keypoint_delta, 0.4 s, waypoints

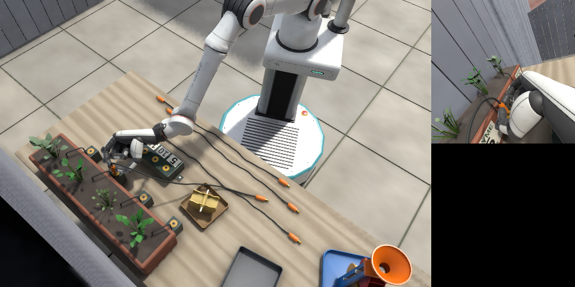R -337 995 544, -45 45 -77, -86 -2 50, 1, tips 24 50 155, 26 82 156, 9 64 88, -14 62 79, -31 60 72. Base. Camera 1086, 1 83 55, 100 -1 0

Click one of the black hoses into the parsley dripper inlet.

R501502500496500503503500499t501507497i502492496m500500500r499500500l500500500 B500500500
